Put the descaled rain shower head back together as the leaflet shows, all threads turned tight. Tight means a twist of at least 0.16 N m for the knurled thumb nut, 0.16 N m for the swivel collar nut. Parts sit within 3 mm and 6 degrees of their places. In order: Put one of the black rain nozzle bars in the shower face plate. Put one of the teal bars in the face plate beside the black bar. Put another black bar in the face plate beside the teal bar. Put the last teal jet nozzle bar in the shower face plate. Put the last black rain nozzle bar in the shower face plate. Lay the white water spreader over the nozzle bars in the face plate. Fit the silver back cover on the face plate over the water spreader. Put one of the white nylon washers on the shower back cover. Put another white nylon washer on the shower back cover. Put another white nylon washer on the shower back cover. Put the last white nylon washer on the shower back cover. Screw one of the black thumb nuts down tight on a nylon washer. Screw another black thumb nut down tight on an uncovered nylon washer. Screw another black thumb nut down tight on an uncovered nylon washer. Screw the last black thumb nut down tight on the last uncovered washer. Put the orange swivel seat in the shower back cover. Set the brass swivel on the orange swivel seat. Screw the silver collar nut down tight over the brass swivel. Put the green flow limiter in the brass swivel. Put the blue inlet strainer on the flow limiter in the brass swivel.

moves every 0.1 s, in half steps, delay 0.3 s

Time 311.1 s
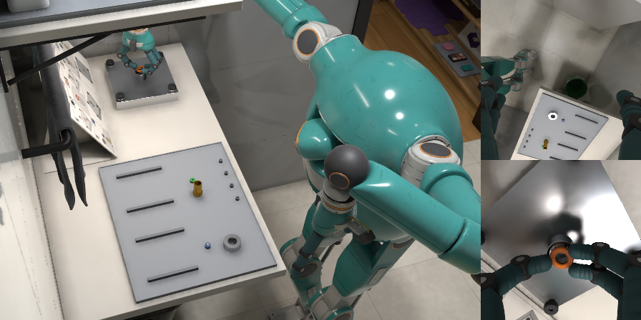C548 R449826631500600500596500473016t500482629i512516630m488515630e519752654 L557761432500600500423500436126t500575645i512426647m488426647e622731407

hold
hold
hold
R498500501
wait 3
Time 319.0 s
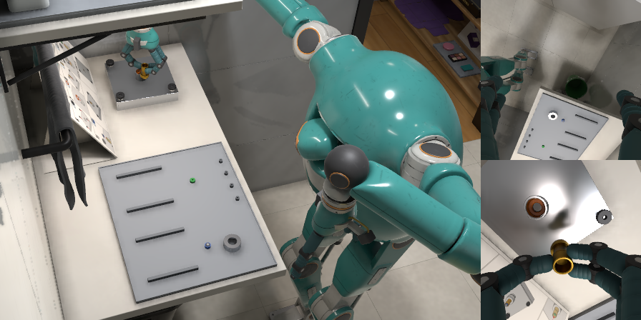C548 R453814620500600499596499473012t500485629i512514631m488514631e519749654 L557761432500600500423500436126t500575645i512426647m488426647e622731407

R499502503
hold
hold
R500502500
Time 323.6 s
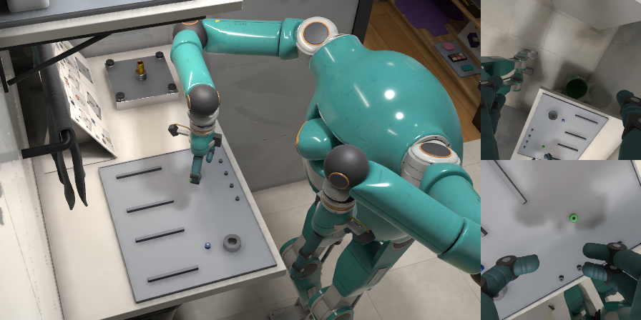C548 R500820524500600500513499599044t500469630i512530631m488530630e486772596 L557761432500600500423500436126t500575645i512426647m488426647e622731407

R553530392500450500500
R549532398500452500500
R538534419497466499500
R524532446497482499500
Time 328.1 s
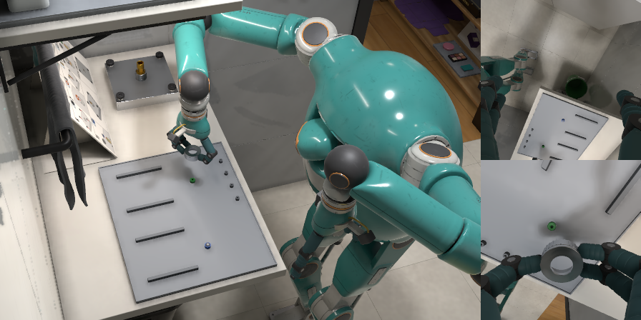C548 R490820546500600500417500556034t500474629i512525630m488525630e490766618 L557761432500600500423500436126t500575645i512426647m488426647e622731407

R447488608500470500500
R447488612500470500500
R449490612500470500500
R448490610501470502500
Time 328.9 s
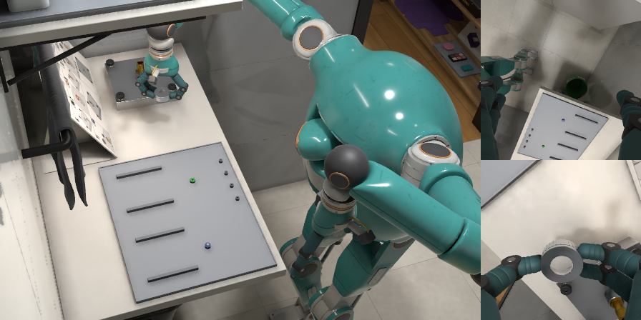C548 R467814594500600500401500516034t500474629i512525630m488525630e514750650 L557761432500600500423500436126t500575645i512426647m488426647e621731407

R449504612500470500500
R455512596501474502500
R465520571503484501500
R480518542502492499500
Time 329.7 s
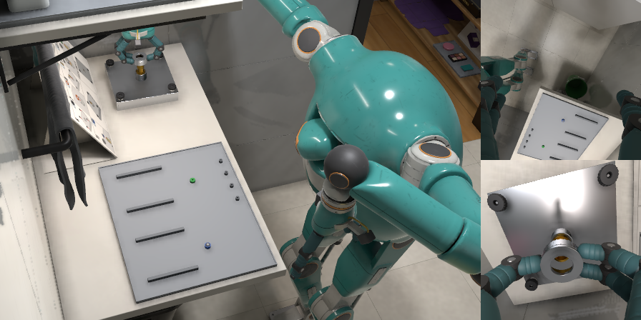C548 R449818631500600500401500484034t500474629i512525630m488525630e519748654 L557761432500600500423500436126t500575645i512426647m488426647e621731407

hold
R500502500
R500506500
R500510500
R500510500
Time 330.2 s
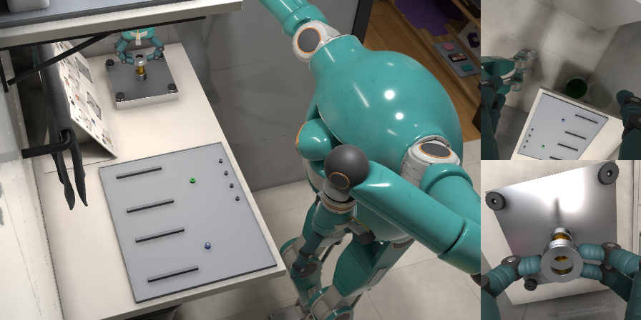C548 R449818631500600500401500484034t500474629i512525630m488525630e520747654 L557761432500600500423500436126t500575645i512426647m488426647e621731407

R500510500
R500512500
R499512498
R499510498
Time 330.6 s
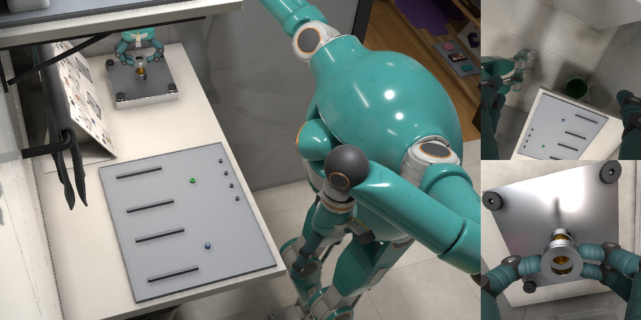C548 R449820631500600500401500484034t500474629i512525630m488525630e519748654 L557761432500600500423500436126t500575645i512426647m488426647e621731407

R500510500
R501510502
R500512500
R500512500
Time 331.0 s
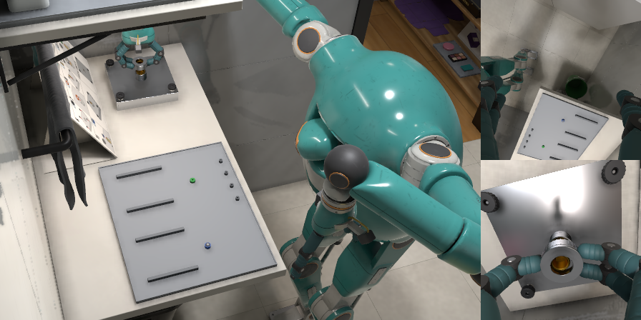C548 R449822631500600500401500484034t500474629i512525630m488525630e519749654 L557761432500600500423500436126t500575645i512426647m488426647e621731407

R500510500
R500510500
R500510500
R500510500
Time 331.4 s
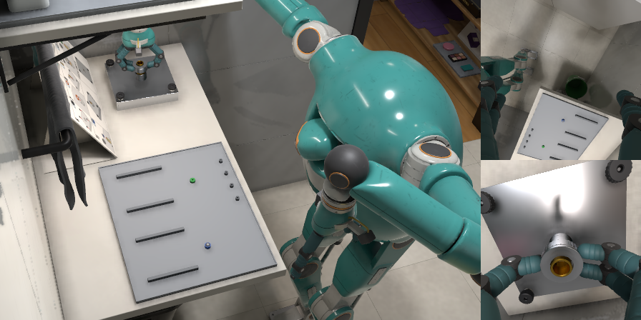C548 R449825631500600500401500484034t500474629i512525630m488525630e519750654 L557761432500600500423500436126t500575645i512426647m488426647e621731407

R500512500
R502512499
R500508500
R500504500
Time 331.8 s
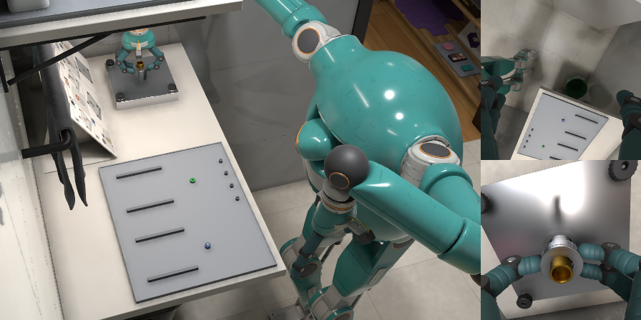C548 R449827631500600500401500484034t500474629i512525630m488525630e518751654 L557761432500600500423500436126t500575645i512426647m488426647e621731407

hold
hold
R500500500499516498500
R500500500499536498500
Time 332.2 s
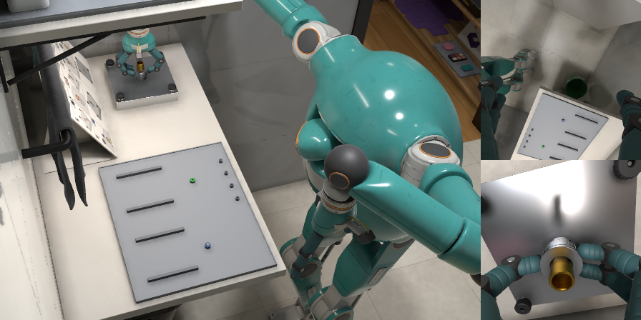C548 R449829631500600500401500484034t500474629i512525630m488525630e518751654 L557761432500600500423500436126t500575645i512426647m488426647e621731407

R499500498500568500500e499494498
R499500498501598502500
R499500498500616500500
R499500498500618500500
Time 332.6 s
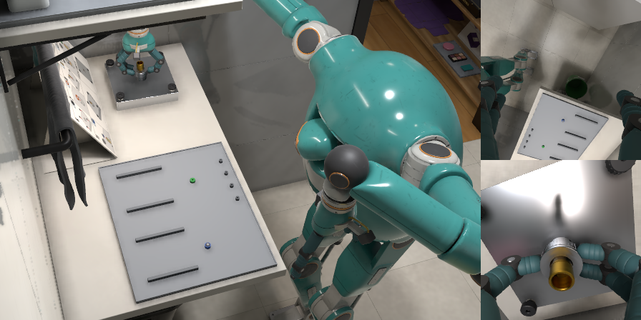C548 R449829631500600500400500497034t500474629i512525630m488525630e518751654 L557761432500600500423500436126t500575645i512426647m488426647e621731407

R499500498500618500500
R499500498501618502500
R499500498501618502500
R497500499500618500500
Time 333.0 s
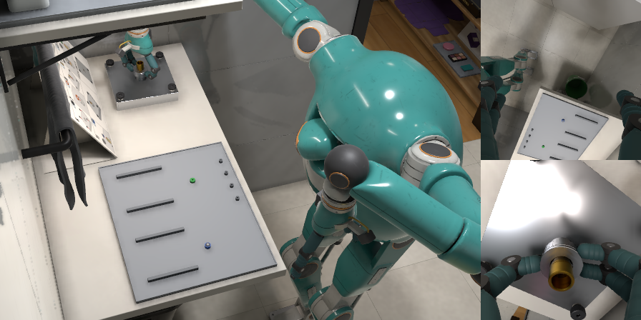C548 R449829631500600500435500576034t500474629i512525630m488525630e518751653 L557761432500600500423500436126t500575645i512426647m488426647e621731407

R497500499500616500500
R497500499500616500500
R498500501501618502500
R498500501501618502500i500493497m500494498
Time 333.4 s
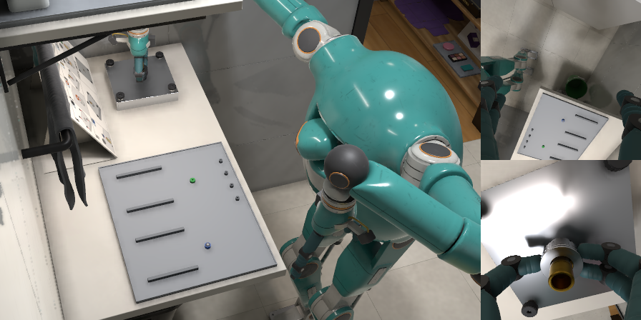C548 R449829631500600500506500600034t500474629i512525630m488525630e518751653 L557761432500600500423500436126t500575645i512426647m488426647e621731407

R498500501500616500500e497494497
R498500501500618500500
R498500501500620500500
R500500500501618502500
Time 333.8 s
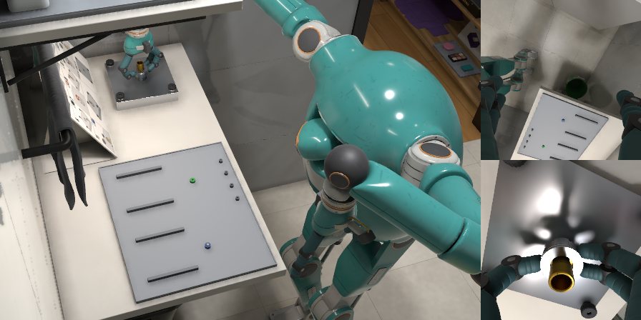C548 R449829631500600500579500561034t500474629i512525630m488525630e518751653 L557761432500600500423500436126t500575645i512426647m488426647e621731407

R500500500503618501500
R500500500500616500500
R500500500500616500500
R500500500500618500500
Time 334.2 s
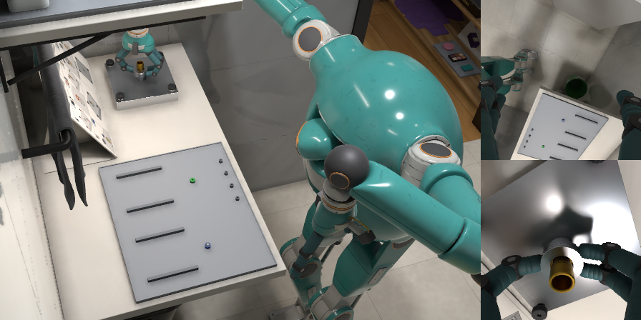C548 R449829631500600500598500479034t500474629i512525630m488525630e518750653 L557761432500600500423500436126t500575645i512426647m488426647e622731407

R500500500500618500500
R500500500501618502500
R500500500503618501500
R500500500500618500500
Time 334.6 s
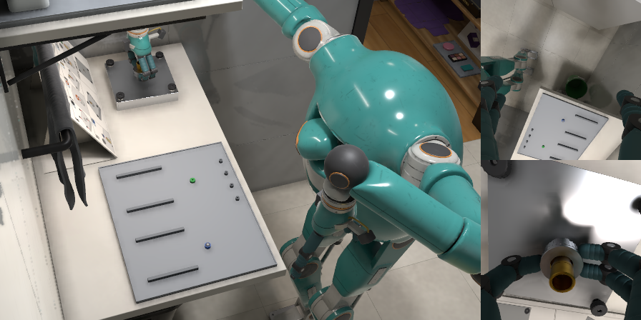C548 R449829631500600500537500407034t500474629i512525630m488525630e518750653 L557761432500600500423500436126t500575645i512426647m488426647e622731407

R500500500500618500500
R500500500500610500500
R500500500500570500500
R500500500500526500500
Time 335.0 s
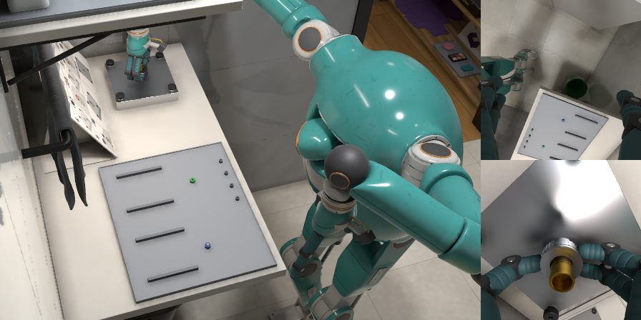C548 R449829631500600500463500407034t500474629i512525630m488525630e518750653 L557761432500600500423500436126t500575645i512426647m488426647e622731407

hold
hold
R500500500500498500500t500506498i500495498m500496499
R500500500500496500500t500502499i500498499m500498499
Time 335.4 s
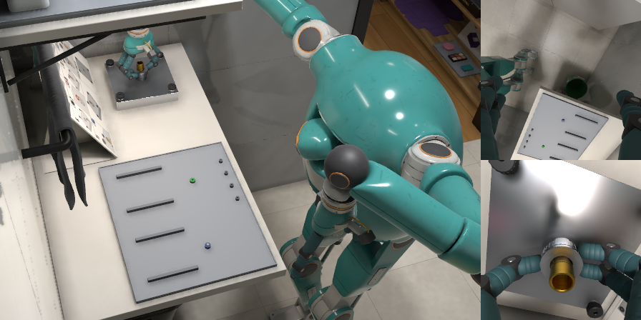C548 R449829631500600500421500438034t500474629i512525630m488525630e518750653 L557761432500600500423500436126t500575645i512426647m488426647e622731407

R500500500500494500500t500499500i500501500m500501500
R500500500500494500500t500498500i500502500m500502500
R500500500500492500500t500497500i500503500m500504500
R500500500502480499500t500496500i500504500m500504500
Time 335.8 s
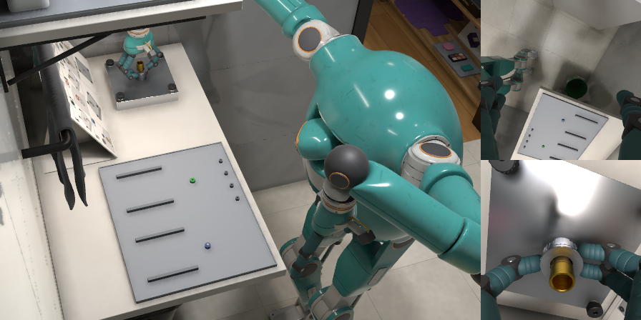C548 R449829631500600500422500437034t500473630i512525630m488525630e518750653 L557761432500600500423500436126t500575645i512426647m488426647e622731407

R500502500501442497500t500497500i500503500e497498497
R500502500499404498500
R497498499498386501500
R500502500500382500500
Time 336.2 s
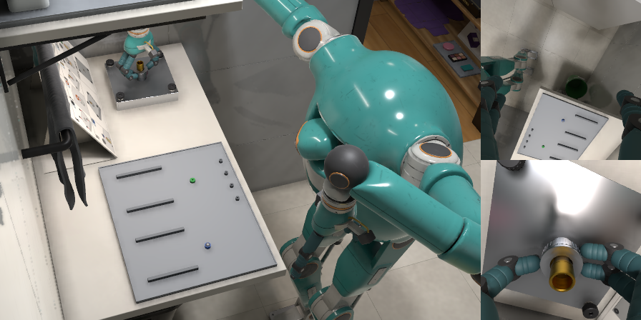C548 R449829631500600500432500427042t500469630i512529630m488529631e518750653 L557761432500600500423500436126t500575645i512426647m488426647e622731407

R498500501500382500500
R498500501499382498500
R500500500499380498500
R500500500500380500500
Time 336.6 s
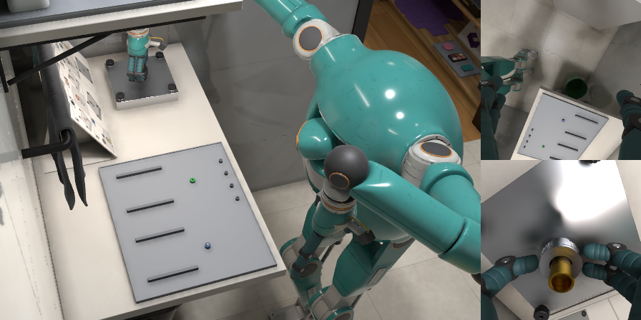C548 R449829631500600500508500400044t500468630i512530631m488530631e518750653 L557761432500600500423500436126t500575645i512426647m488426647e622731407

R500500500500380500500
R497498499500380500500
R499500498500382500500e499496498
R500500500500382500500
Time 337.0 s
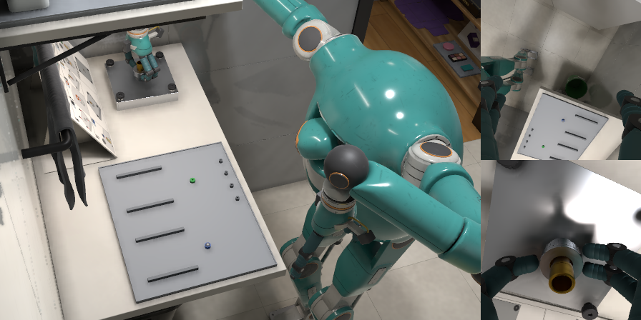C548 R449829631500600500582500442044t500468630i512530631m488530631e518751653 L557761432500600500423500436126t500575645i512426647m488426647e622731407

R500498500500380500500
R500500500499380498500
R502502499499380498500
R501500497500382500500
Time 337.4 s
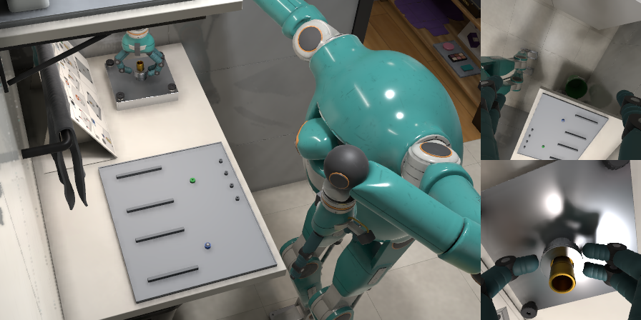C548 R449829631500600500599500515044t500468630i512530631m488530631e517750653 L557761432500600500423500436126t500575645i512426647m488426647e622731407

R500498500500382500500
R500500500500380500500
R502500499499382498500
R502500499499380498500
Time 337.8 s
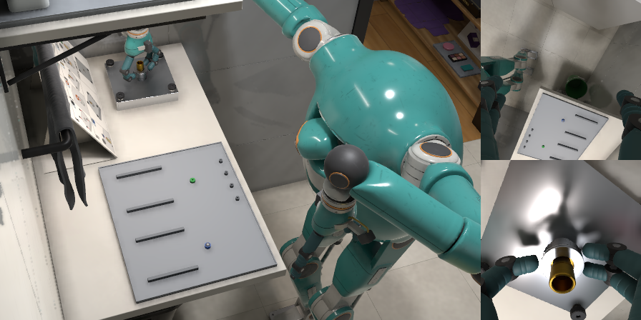C548 R449829630500600500541500591044t500468630i512530631m488530631e518751653 L557761432500600500423500436126t500575645i512426647m488426647e622731407

R500500500499380498500
R501500502500380500500e500494500
R501500502498380501500
R500500500498380501500
